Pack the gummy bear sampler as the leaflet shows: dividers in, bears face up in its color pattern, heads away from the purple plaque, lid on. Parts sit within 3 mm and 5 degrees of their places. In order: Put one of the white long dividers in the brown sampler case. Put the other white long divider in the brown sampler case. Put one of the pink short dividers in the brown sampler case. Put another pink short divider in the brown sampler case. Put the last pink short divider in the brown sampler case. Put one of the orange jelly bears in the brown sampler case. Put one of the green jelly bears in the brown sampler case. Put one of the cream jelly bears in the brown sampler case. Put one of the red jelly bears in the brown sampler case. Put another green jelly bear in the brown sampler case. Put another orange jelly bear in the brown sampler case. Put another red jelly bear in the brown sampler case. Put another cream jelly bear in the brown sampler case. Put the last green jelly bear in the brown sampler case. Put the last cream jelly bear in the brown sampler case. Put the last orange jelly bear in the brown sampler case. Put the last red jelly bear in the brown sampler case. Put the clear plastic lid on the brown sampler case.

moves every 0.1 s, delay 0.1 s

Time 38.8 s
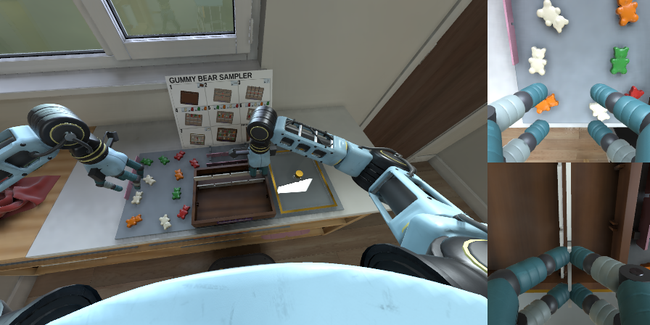C556 R514627328500600499487501599000t519495630i519507630m481507630r481495630e584585301 L417611309500600500599500512035t519526631i519474631m481474631r481526631e377561243

R507510451500500500500
R504509470
hold
hold
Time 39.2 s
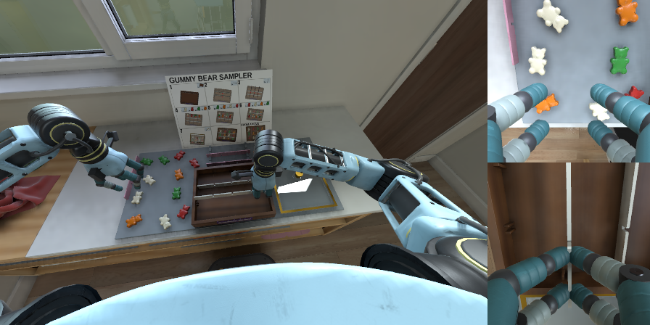C556 R516630311499600501487499599000t519495630i519507630m481507630r481495630e590588296 L417611309500600500599500512035t519526631i519474631m481474631r481526631e377561244

R501501497499500500500
hold
R501500499
hold
hold
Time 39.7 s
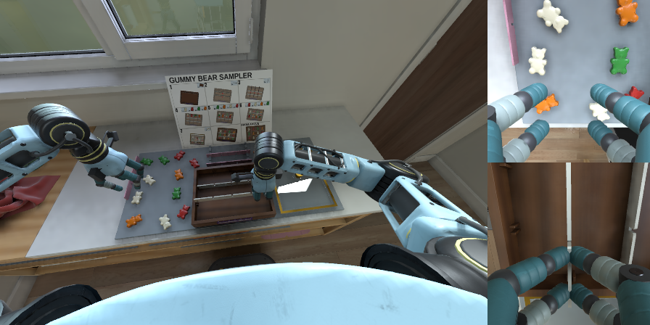C556 R516630310499600500487500599000t519495630i519507630m481507630r481495630e591588296 L417611309500600500599500512035t519526631i519474631m481474631r481526631e377561244

hold
R500500501
hold
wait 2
R501499499
